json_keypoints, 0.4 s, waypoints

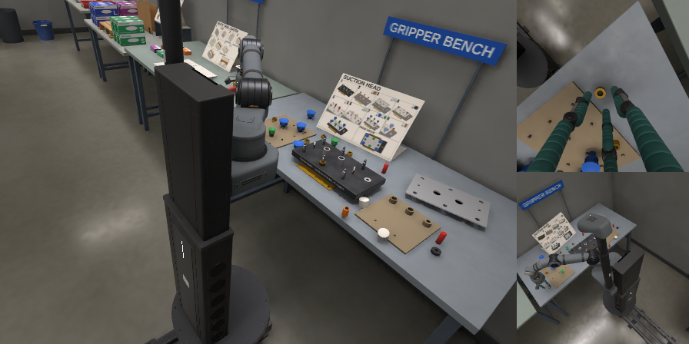R 455 530 55, 0 0 -100, -8 100 0, 46. Base. Camera -408 -629 748, 53 61 -59, 79 -60 8
{"arm": {"points": [455.0, 530.6, 175.3, 457.1, 497.4, 55.4, 452.0, 563.1, 55.3]}, "base": [0.0, 0.0, 0.000]}

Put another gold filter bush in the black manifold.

{"arm": {"points": [452.1, 524.4, 134.2, 454.3, 491.2, 14.3, 449.1, 556.9, 14.2]}, "base": [-0.1, 0.0, 0.000]}
